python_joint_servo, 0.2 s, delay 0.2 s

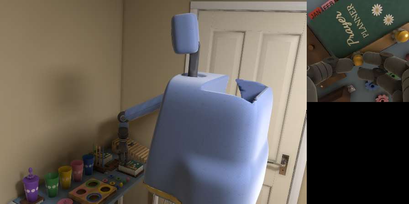R joints 74 55 -104 89 -63 -8 -23, 726 -463 65, -1 1 -100, -83 55 1, 10, tips 0 -19 159, 15 17 160, -15 10 160. Torso joints 922. Base. Camera -346 992 1034, 48 -84 -26, -86 -51 6
arm.servo_j([1.296, 0.951, -1.809, 1.545, -1.108, -0.142, -0.408])
arm.gripper.move(0.010)
arm.move_thumb(0.000, -0.019, 0.159)
arm.move_index(0.015, 0.017, 0.160)
arm.move_middle(-0.015, 0.010, 0.160)
torso.move(0.922)
base.move(0.000, 0.000, 0.000)

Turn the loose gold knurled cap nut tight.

arm.gripper.move(0.000)
arm.move_thumb(0.000, -0.010, 0.155)
arm.move_index(0.015, 0.009, 0.157)
arm.move_middle(-0.015, 0.004, 0.157)
